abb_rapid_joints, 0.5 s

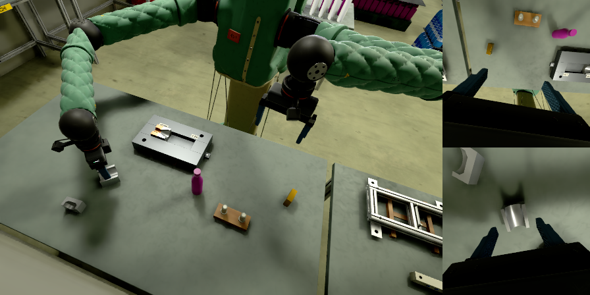R joints 83 33 -84 84 -96 91 -96, 896 -144 81, 0 0 -100, -55 -84 0, 77. L joints 118 64 -100 118 108 -98 55, 641 331 325, 0 0 -100, 0 -100 0, 110. Torso joints 640. Base. Camera 1098 355 763, -57 -23 -79, -48 87 9
T_ROB_R: MoveAbsJ [83.1,33.3,-84.0,84.3,-96.1,91.4,-96.4], vmax, fine, tool0;
T_ROB_R: g_MoveTo 76.6;
T_ROB_L: MoveAbsJ [117.8,63.7,-99.6,118.2,107.7,-97.6,54.7], vmax, fine, tool0;
T_ROB_L: g_MoveTo 110.0;
Set_torso [640.5];
Set_base [0.0,0.0,0.0];

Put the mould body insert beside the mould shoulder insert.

T_ROB_R: MoveAbsJ [82.6,33.3,-84.1,83.9,-96.7,90.5,-96.7], vmax, fine, tool0;
